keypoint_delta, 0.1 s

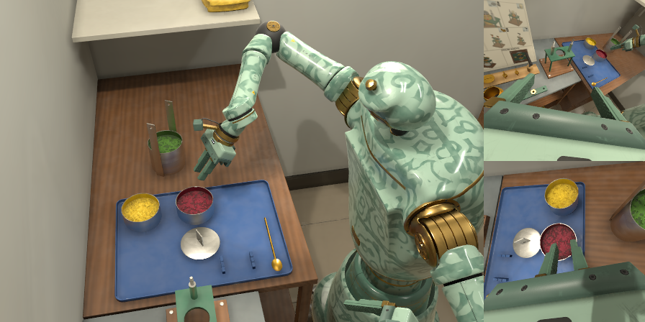R -130 979 948, -54 81 -23, -39 -1 92, 24. L 158 807 386, -72 55 42, 45 -8 89, 110. Base. Camera 1112, -1 70 71, 100 2 0

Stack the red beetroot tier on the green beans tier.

R506509455509503498506503497 L500500500500499500500499500 B500500500
